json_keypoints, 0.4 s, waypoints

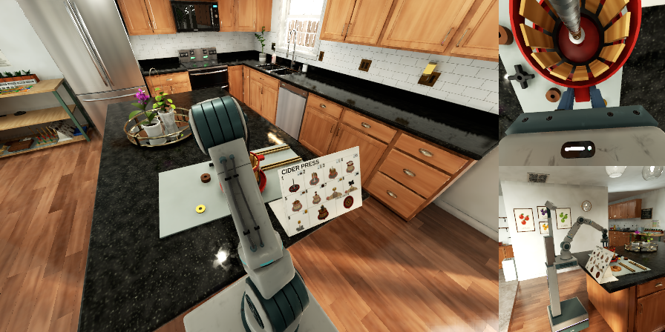R 589 -107 175, -2 -7 -100, -99 16 1, 28. Base. Head -31 41. Camera -3 107 718, 65 -39 -66, -51 -86 0
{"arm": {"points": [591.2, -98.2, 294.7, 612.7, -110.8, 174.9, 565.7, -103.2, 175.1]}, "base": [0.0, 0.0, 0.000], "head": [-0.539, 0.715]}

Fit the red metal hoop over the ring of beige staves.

{"arm": {"points": [590.6, -96.6, 285.8, 598.1, -108.4, 166.2, 578.4, -105.1, 166.3]}}
